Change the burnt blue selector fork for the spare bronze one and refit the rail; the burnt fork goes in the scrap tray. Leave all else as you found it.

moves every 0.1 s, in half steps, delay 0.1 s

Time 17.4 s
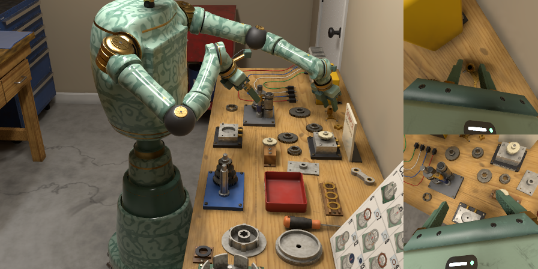C529 R537677639554579530549500413110e479662563 L626719691536589527560500420037e550651719

hold
L498500502500498500500
L500498502500498500463
hold
hold
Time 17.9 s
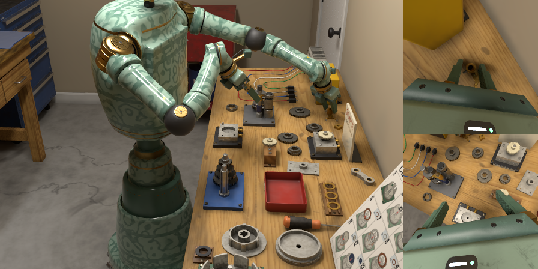C529 R537677639554579530549500413110e479662563 L626720691536589528561500420025e550652718

hold
L498498500
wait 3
L495484495
L490468488500502500500
L479458477500512500500
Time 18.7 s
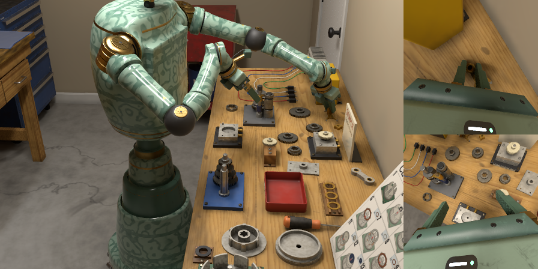C529 R537677639554579530549500413110e479663563 L625719691536589528561500420021e550651718

L472456468500524500500
L467462463500532500500e504476543
L463468462500536500500e502480543
L458472466500538502500
L456476467500538502500
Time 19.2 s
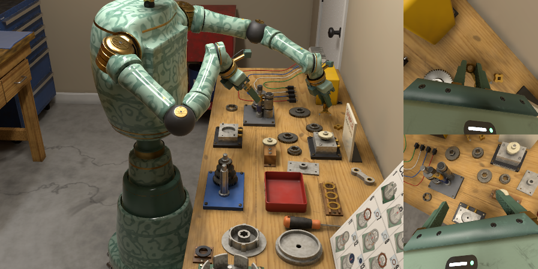C529 R537677639554579530549500413110e479663563 L618709683542589519542500409021e551647728

L454476469500538500500
L452478469500538500500
L452480471500538502500
L450482471500538502500
L447482472500538502500
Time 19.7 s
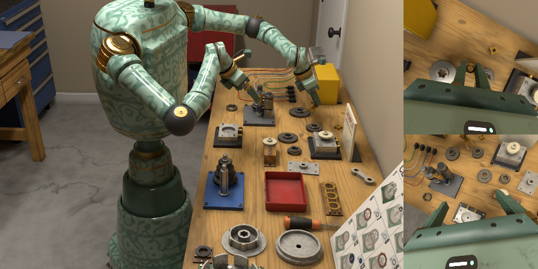C529 R537677639554579530549500413110e479663563 L606704675546589504509500400021e550645738

L447484474500538500500
L447484476500538500500
L446486480500538500500
L444486480500538502500
L444488482500538502500
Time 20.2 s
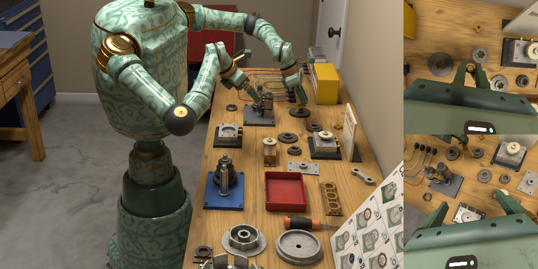C529 R537677639554579530549500413110e479663563 L593699668545589488474501403021e548644745

L442488484500538502500
L441488486500538500500
L441488487500536500500
L439490487500538502500
L439492489500538502500e493492519
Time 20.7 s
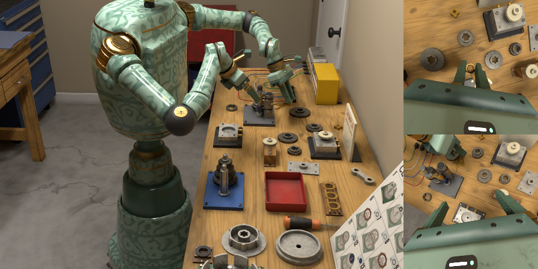C529 R537677639554579530549500413110e479663563 L578696664538589474443501418021e546643750

L441492491500538500500
L440492493500538500500
L438494495500538502500
L438496495500538502500
L438498497500536500500
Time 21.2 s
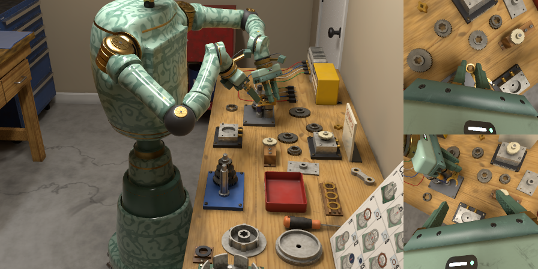C529 R537677639554579530549500413110e479663563 L562695662526589463418500443021e544642755

L437498499500536500500
L437500503500538500500
L437502505500538502500
L436504507500538502500
L438506509500538500500
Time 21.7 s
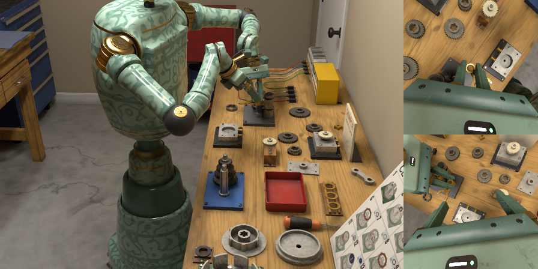C529 R537677639554579530549500413110e479663563 L545695662513589456404500473021e542643759

L440510512500538500500
L441514514500538502500
L443516516500538502500
L447520521500538500500
L448526523500538500500
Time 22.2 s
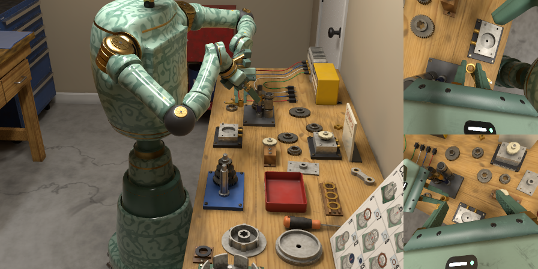C529 R537677639554579530549500413110e479663563 L530698666496589454400500508021e540645763

L454532526500538500500
L460536527500538500500
L466542527502538500500
L474546529502536500500
L482546524500528500500
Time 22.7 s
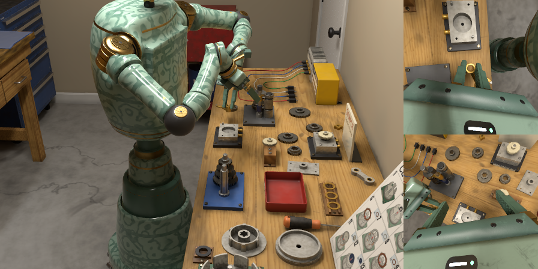C529 R537677639554579530549500413110e479662563 L519707672481589458409500542021e536648767

L491546521500518500500
L496538516500508500500
L499530510
L499518504
hold
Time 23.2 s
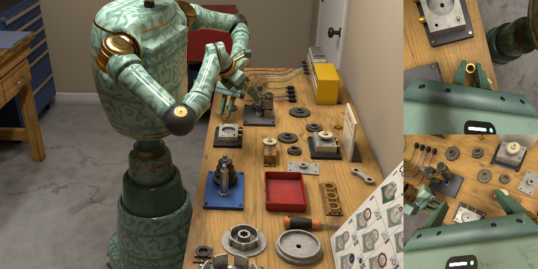C529 R537677639554579530549500413110e479662563 L516718677475589461416500555021e533652769

hold
hold
L500504500500502500500
L500510500500502500513
L498508502
hold
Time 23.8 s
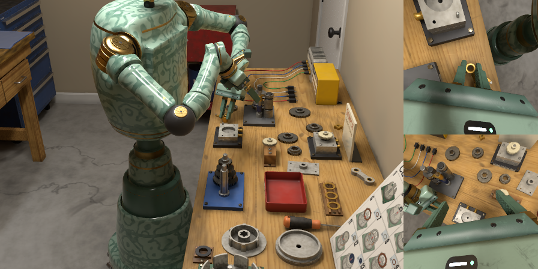C529 R537677639554579530549500413110e479662563 L516720677475589462417500555029e533653768

hold
hold
hold
L504484503
L505468507500498500500
L508454503502490500500
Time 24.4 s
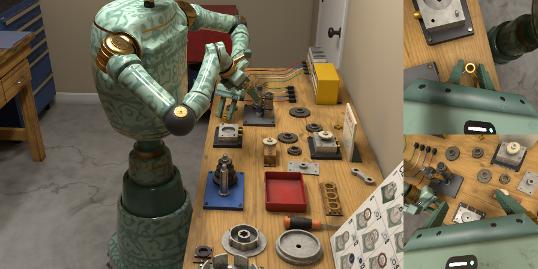C529 R537677639554579530549500413110e479663563 L516719677475589462417500555034e533652769

L509448495504482501503
L512452488504472501500
L514458484504466501500
L516462484506464501500e516480488
L518464484506464501500
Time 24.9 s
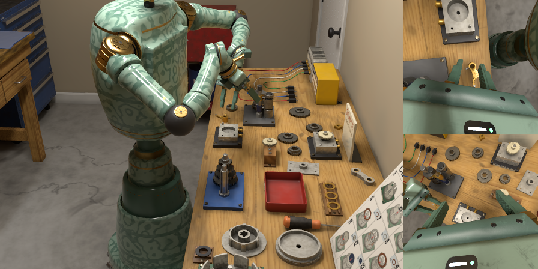C529 R537677639554579530549500413110e479663563 L519708676482590460408499538037e534647770

L521466483506462501500
L521464483504462501500
L520464485504462501500
L522466487506462503500
L524466487506462503500
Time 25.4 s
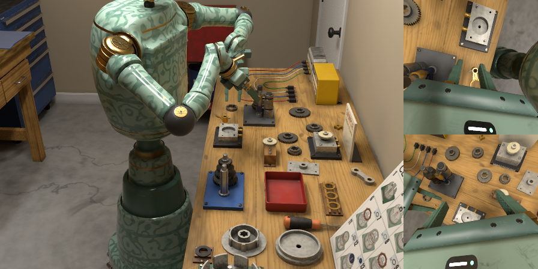C529 R537677639554579530549500413110e479662563 L525698672495592461400497505037e539643765

L526468488506464501503
L528468490506464501500
R500500502500500500492 L529468492504462501500
R500506512 L531468494504462501500
R501516524500500500478 L531470498506462501500
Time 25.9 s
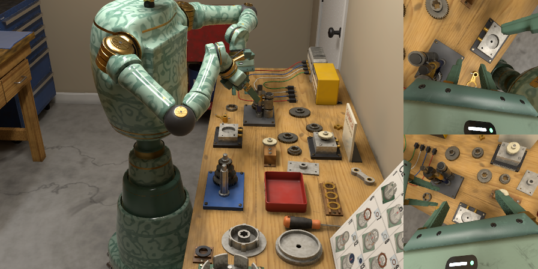C529 R537677639554579530549500413102e479663563 L532690669506594465404496471040e543637759

R502532543 L534474503506462501500
R504544559500500500474 L535476507506462501500
R504552573500498500500 L536478513506464501500
R503556579500498500482 L536480517506464501500
R503558579 L535486521504462501500
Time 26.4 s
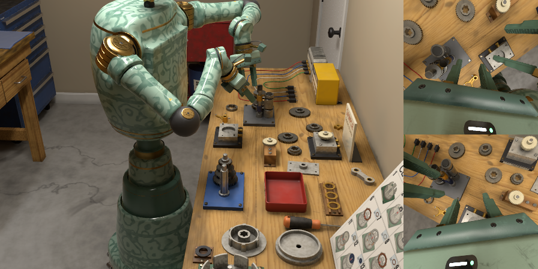C529 R538686651553579530550500413054e483669573 L541683670516595474420497440040e545631756

R503556577 L535492525504462501500
R504550571 L532498531506462501500
R504542559 L529502535506466501500
R502530543 L524508530504476501500
R500520528 L517512523502486500500
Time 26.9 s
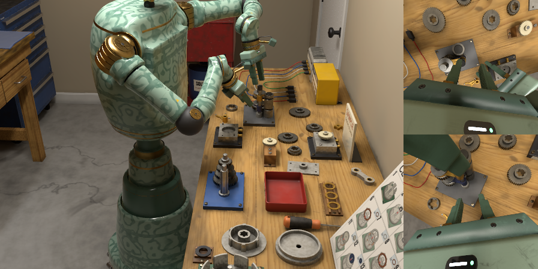C529 R539700670553579531550500413036e485677589 L550681677522596485444500417040e544627758

R498510514 L508510513
hold
R500498500
hold
L500500500500500500497
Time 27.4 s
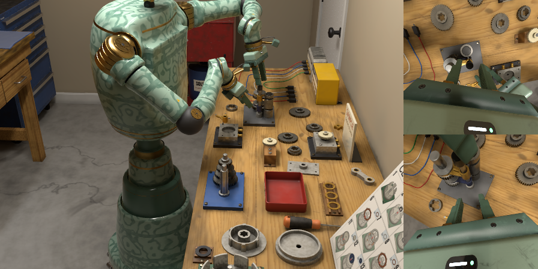C529 R539703674553579531550500413036e485678592 L552683680522597487450500414040e543628760

L500510500500500500497
L500520500500502500500
L500532500
L500538500500502500495
L498534502
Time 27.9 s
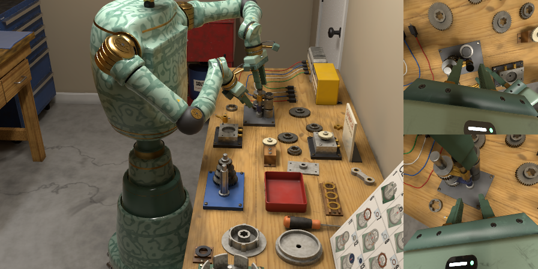C529 R539703674553579531550500413036e485678592 L553688680522597487449500414032e543630760

L498526502
hold
L500504500
hold
L498500500500500500468
L498498500
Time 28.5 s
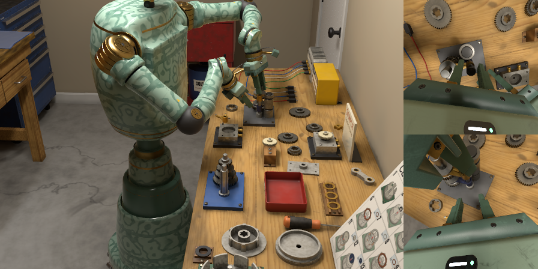C529 R539703674553579531550500413036e485678592 L553693680522597487448500414032e543633760

hold
hold
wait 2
R508506503500498498497 L498482500
R515512508500498498495 L498464500
R520516513 L500446500
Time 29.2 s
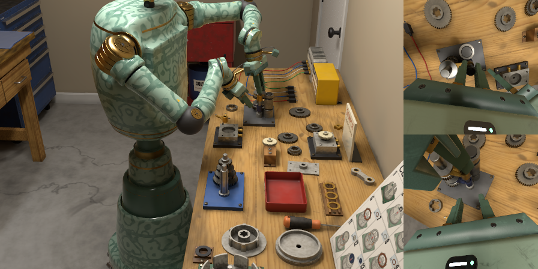C529 R540703674553579531550500414036e485678592 L553692680522597487448500414018e543633760

R522516515 L500438500
R522514513 L500444500
R517512510 L500458498
R509506505498500498500 L500478498
R502502502498500498497
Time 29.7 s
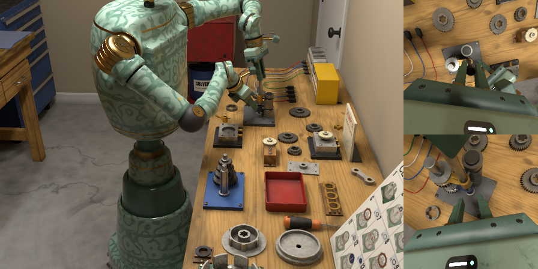C529 R546707678553579531551500414031e486678596 L553679680522597487448500414018e543626760

hold
hold
hold
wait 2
R508502503
R515506508
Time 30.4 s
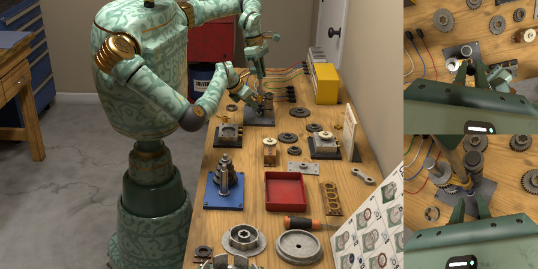C529 R546708678554578531551499414028e486678597 L553678680522597487448500414018e543625760

R521508511502502502500
R520510513
R519508511
R515506508
R509502505
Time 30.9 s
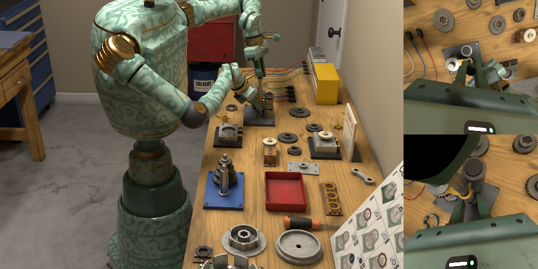C529 R552710681553579531550500413028e488677601 L553678680522597487448500414018e543625760

hold
hold
R498498500500500500472
hold
hold
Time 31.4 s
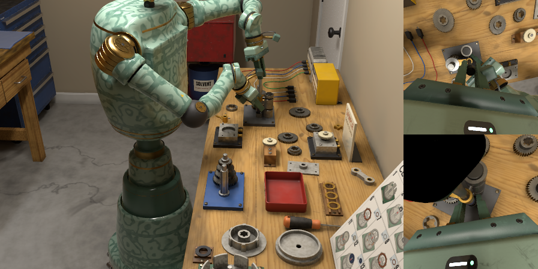C529 R552710681553579531550500413020e488677602 L553678680522597487448500414018e543625760

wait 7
R497498492
R497498481
R496498473 L498498500
R494498471
R490498468
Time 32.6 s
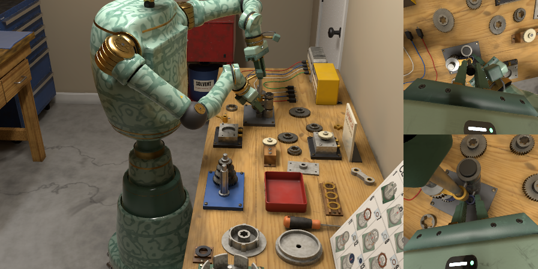C529 R552710678553579531550500413020e488677599 L553678680522597487448500414018e543625760

R485498463
R480496457
R481496449
R487490434
R493482420
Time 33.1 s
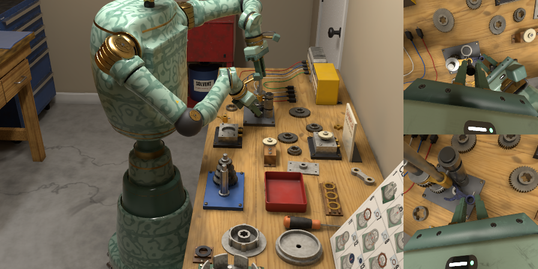C529 R548710667554579531550500413020e484678589 L553678680522597487448500414018e543625760

R503472408
R510468400
R519466398
R523468394
R525474395
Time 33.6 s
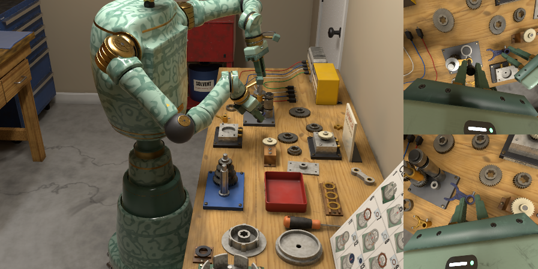C529 R550703643554579531550500413020e477673570 L553678680522597487448500414018e543625760

R527480395
R529484395
R529486395500500500500
R529490395
R527494395
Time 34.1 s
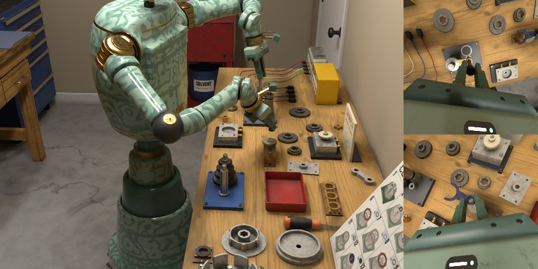C529 R557698616554579531550500414020e470665556 L553678680522597487448500414018e543625760

R527496395
R525500395
R523504394
R520508392
R516510391
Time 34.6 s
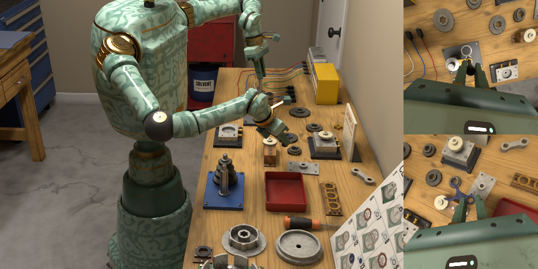C529 R564697587554579531550500414020e465661550 L553678680522597487448500414018e543625760

R511514395500500500500
R503518397
R498520405
R489524420
R487526437
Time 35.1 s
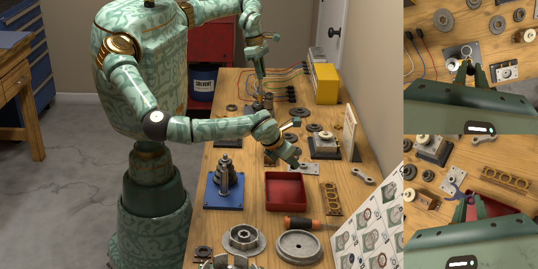C529 R566702560553579531550500414020e465659549 L553678680522597487448500414018e543625760

R486528458
R490524474
R494514489
hold
hold
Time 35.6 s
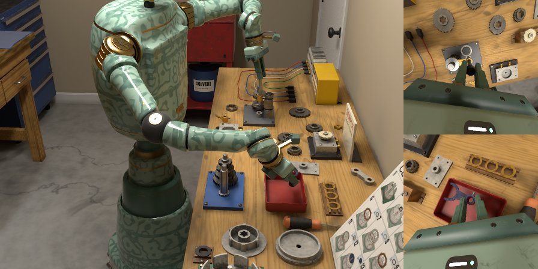C529 R564708549554579530550499413020e464661550 L553678680522597487448500414018e543625760

hold
R498508502
R498522502502500500500
R498538502
R496546499
R496538499500500500500
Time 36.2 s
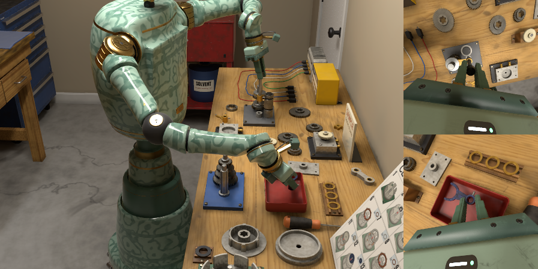C529 R563713549553579531550500413020e464663551 L553678680522597487448500414018e543625760

R498528502500500500513
R498514502
R498504500
hold
hold
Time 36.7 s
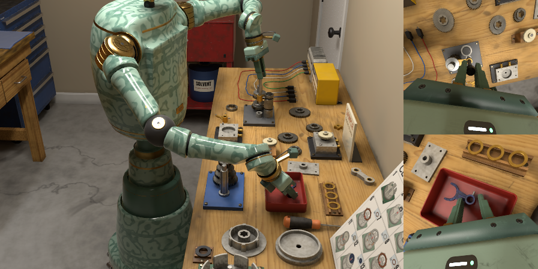C529 R563719549553579531550500413033e465665553 L553678680522597487448500414018e543625760

hold
R498482500
R496462499
R500434502
R506418515e497464477
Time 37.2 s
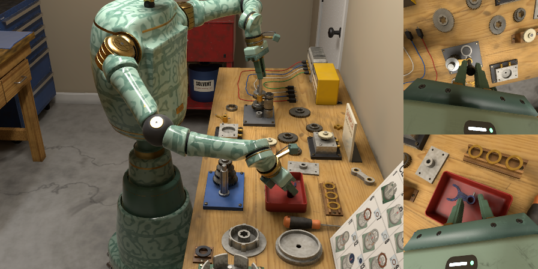C529 R563714549553579531550500413033e464664552 L553678680522597487448500414018e543625760

R511422548500496500500
R510438582500492500500
R497458605500490500500
R484470611500492500500
R472482611500492500500
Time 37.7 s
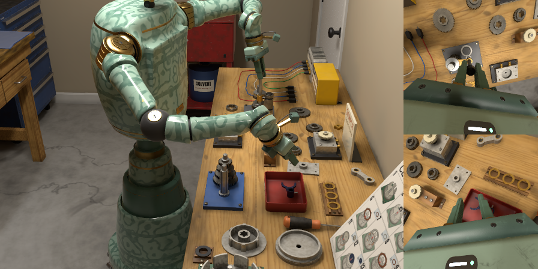C529 R564698567552579533554500416033e463658548 L553678680522597487448500414018e543625760

R466488610502490500500
R462492610502490500500
R460496611500490500503
R458498611500490500500
R456500609500490500500
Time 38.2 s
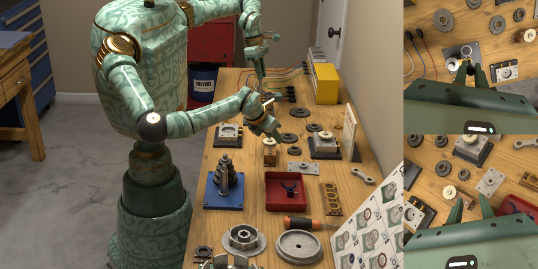C529 R555696596549579537561500421036e461660548 L553678680522597487448500414018e543625760

R454502609502492500500
R454504609502492500500
R452506608500490500500
R452508606500490500500
R452510606500490500500
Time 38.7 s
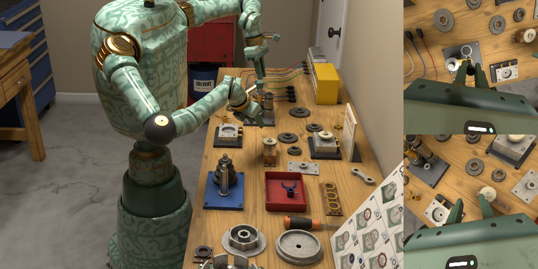C529 R543697625546579541567500426036e465665553 L553678680522597487448500414018e543625760

R450514606500492500500
R451518604500492500500
R451520604500490500500
R451522602500490500500
R451524600500492500500
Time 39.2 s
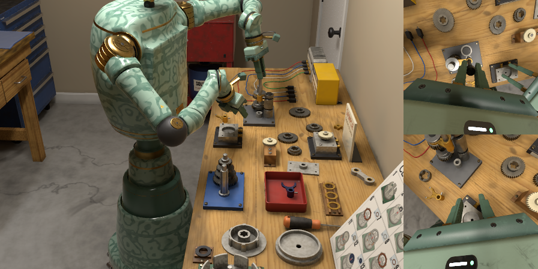C529 R530702653542579545573500431036e473672565 L553678680522597487448500414018e543625760

R455526590500492500500
R460526579500492500500
R469526562
R477526547
R483524534
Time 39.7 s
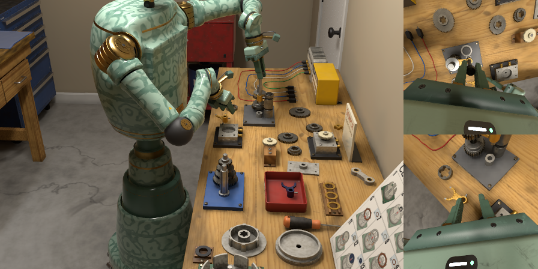C529 R520709674540579547576500435036e477681580 L553678680522597487448500414018e543625760

R488520525
R492512513
hold
hold
hold
R500508500500498500500
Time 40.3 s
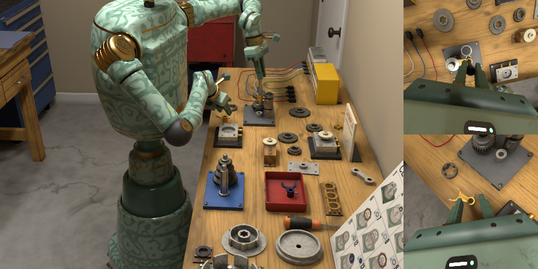C529 R518713678540579547576500435036e476684585 L553678680522597487448500414018e543625760

R500518500
R498526502
R496528501502498500500
R498524502
R498518500
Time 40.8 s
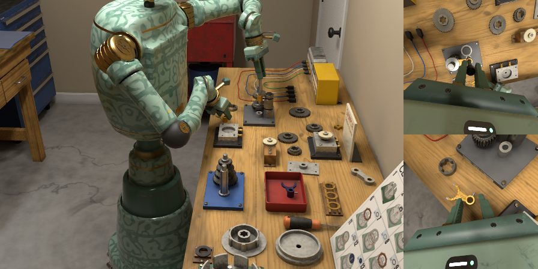C529 R518718678539579548577500437036e474686585 L553678680522597487448500414018e543625760

R498512500
hold
hold
R500498500500500500463
hold
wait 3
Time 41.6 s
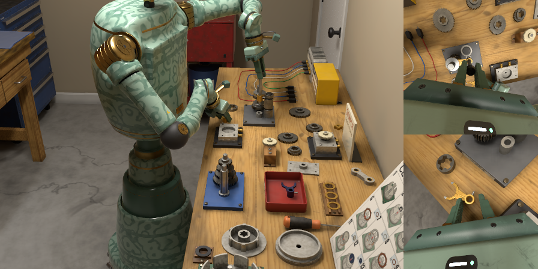C529 R518720678539579548577501437036e473687585 L553678680522597487448500414018e543625760

hold
hold
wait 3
R504482499500504498500
R513466494500512498500
R540458488500522500500
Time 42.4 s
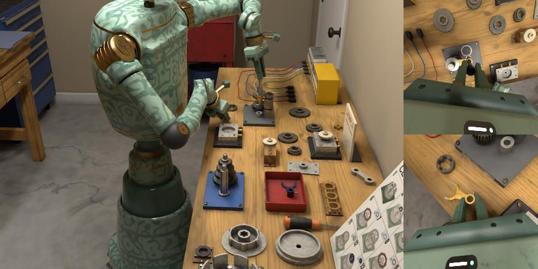C529 R518719678540578548577500436020e473687585 L553678680522597487448500414018e543625760

R565460481498532500500
R580464475498538500500
R585470474500538500500
R582484479500530498500
R577494487500520498500
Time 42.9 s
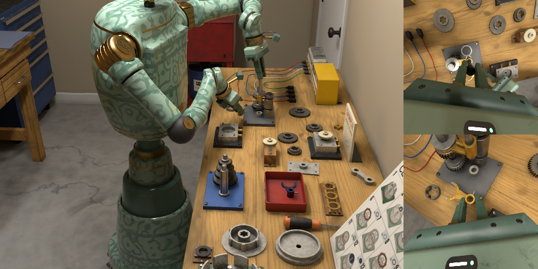C529 R535710673551579535556500417020e479684590 L553678680522597487448500414018e543625760

R563500497
R548502507500502498500
R531504512
R520502515
R510500512
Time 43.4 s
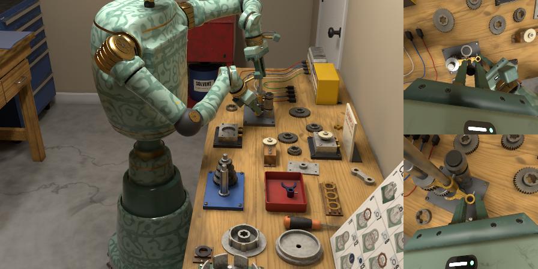C529 R550710673554579530548500413020e484681596 L553678680522597487448500414018e543625760

hold
hold
hold
hold
R498500502500498502500
R497500504
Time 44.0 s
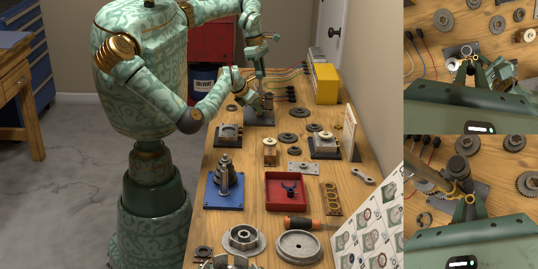C529 R551710674554578530549500413020e484680597 L553678680522597487448500414018e543625760

R499498506500498502500
R499498506
R499498504
hold
R498496502
